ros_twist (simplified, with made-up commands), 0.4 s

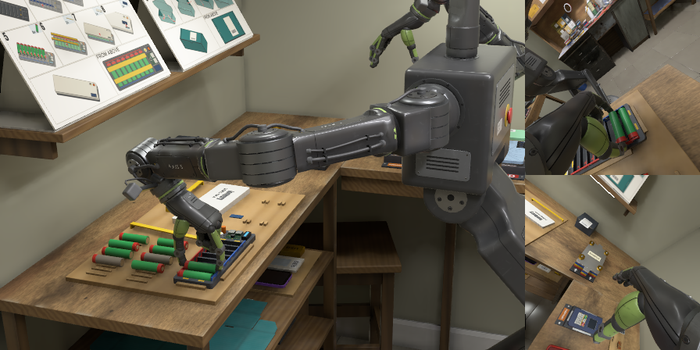R 267 -380 267, 0 0 -100, 100 0 0, 96, tips 15 -12 123, 21 106 124, 4 106 125, -13 107 122, -28 104 102. L 406 414 41, 0 0 -100, 100 10 0, 41, tips 15 -9 124, 15 -84 126, 7 -45 63, -10 -43 56, -22 -42 51. Base. Camera -307 1585 721, 41 -84 -35, -90 -43 -3

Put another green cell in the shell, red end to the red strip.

right_twist: {linear: {x: 0.000, y: 0.000, z: 0.000}, angular: {x: 0.00, y: 0.00, z: 0.00}}
right_gripper: {position: 0.096}
right_thumb: {thumb_x: 0.000, thumb_y: 0.000, thumb_z: 0.000}
right_index: {index_x: 0.000, index_y: 0.000, index_z: 0.000}
right_middle: {middle_x: 0.000, middle_y: 0.000, middle_z: 0.000}
right_ring: {ring_x: 0.000, ring_y: 0.000, ring_z: 0.000}
right_little: {little_x: 0.000, little_y: 0.000, little_z: 0.000}
left_twist: {linear: {x: 0.000, y: 0.000, z: 0.000}, angular: {x: 0.00, y: 0.00, z: 0.00}}
left_gripper: {position: 0.048}
left_thumb: {thumb_x: -0.001, thumb_y: 0.027, thumb_z: 0.000}
left_index: {index_x: -0.001, index_y: -0.027, index_z: 0.000}
left_middle: {middle_x: 0.000, middle_y: 0.000, middle_z: 0.000}
left_ring: {ring_x: 0.000, ring_y: 0.000, ring_z: 0.000}
left_little: {little_x: 0.000, little_y: 0.000, little_z: 0.000}
cmd_vel: {linear: {x: 0.000, y: 0.000}, angular: {z: 0.000}}
